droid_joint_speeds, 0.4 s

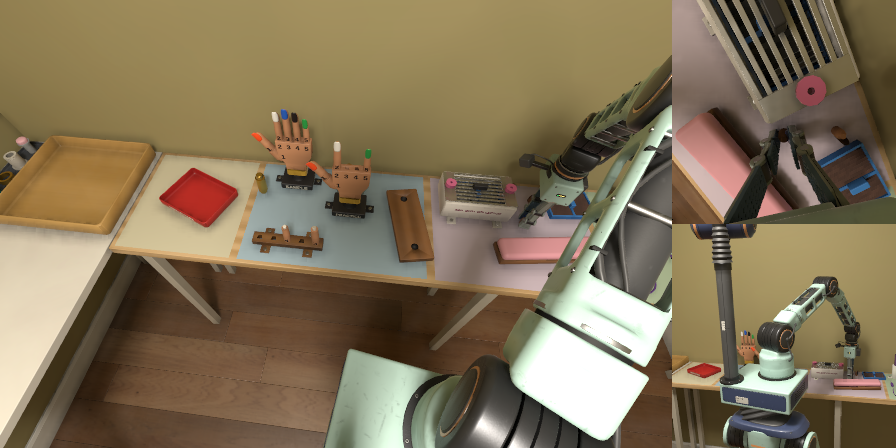R joints 20 59 0 79 0 43 -106, 583 -199 25, 0 0 -100, 100 -6 0, 17. Torso joints 365. Base. Camera -12 154 729, 53 15 -84, 26 -96 0

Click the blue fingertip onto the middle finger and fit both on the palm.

[0.00, -0.08, 0.00, 0.03, 0.00, 0.05, 0.02, 1.00, 0.000, 0.000, 0.000, 0.000]
